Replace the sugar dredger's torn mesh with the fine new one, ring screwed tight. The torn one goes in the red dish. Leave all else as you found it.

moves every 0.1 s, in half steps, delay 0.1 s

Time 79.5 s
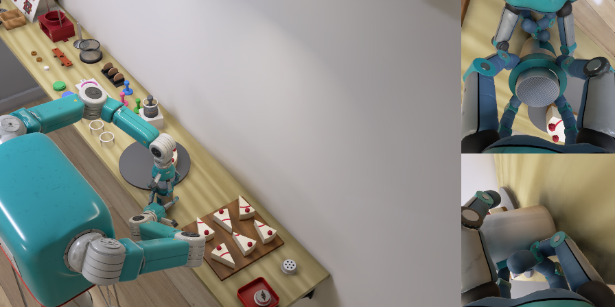C546 R459901565530547583422562493028t500439623i485500588m500480570r432500625e486839476 L459880570500600500413500451060t500536622i536500623m500463623r464500623e396808601

Rr498500499 Li467498486r533498487
Rt500499500 Li467498486r533498486
Rt500499500 Li467498486r533498486
Li467498486r533498486
Li467498486r533498486
Li467498486r533498486
R497496492 Li467498486r533498486
R492494479 Li467498486r533498486
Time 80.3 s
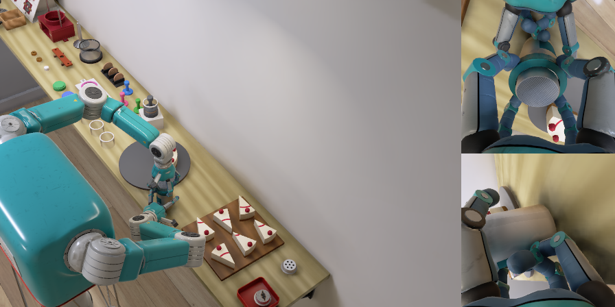C546 R459901566530547583422562493030t500437624i485500588m500480570r426500623e487838476 L459880570500600500413500452060t500536622i536500623m500463623r464500623e396808601

R489492460 Li467498486r533498486
R489488445 Li467498486r533498486
R495484430 Li467498486r533498486
R504478421e534490456 Li467497486r533497486
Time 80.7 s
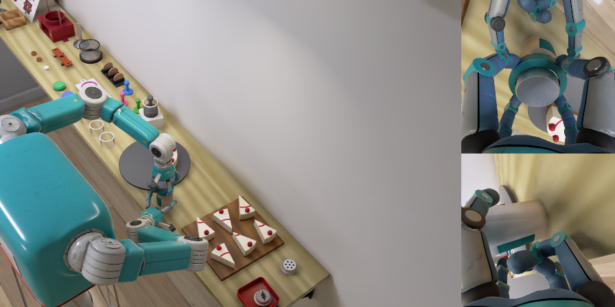C546 R457900558529547583422562492030t500437624i485500588m500480570r426500623e489839472 L459880570500600500413500452060t500536622i536500623m500463623r464500623e396808601

R510476417e538484451 L500500500i467497486r533497486
R515474419e536484446 L500498500i467497486r533497486
R517476420e533484443 L498494499i467497486r533497486
R518476423e531482444 L499490497i467497486r533497486
